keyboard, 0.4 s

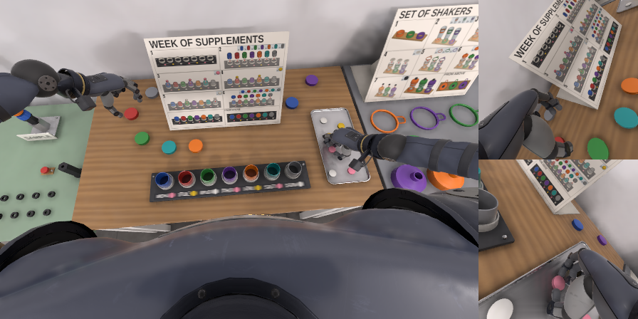R 337 674 299, 0 100 0, -55 0 84, 12, tips 17 27 106, 18 64 107, 6 43 74, -10 40 66, -21 39 60. L -345 521 382, 0 100 0, -57 0 -82, 58, tips 15 -10 124, 24 -83 126, 6 -83 125, -10 -40 66, -21 -39 60. Base. Head -6 69. Camera 673, 0 93 36, 100 0 0

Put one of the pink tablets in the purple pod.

R> a1 r13 x5 thumb 0 1 -1 index 0 -1 -1 middle 0 0 -4 ring 0 0 -4 little 1 0 -2 L> x1
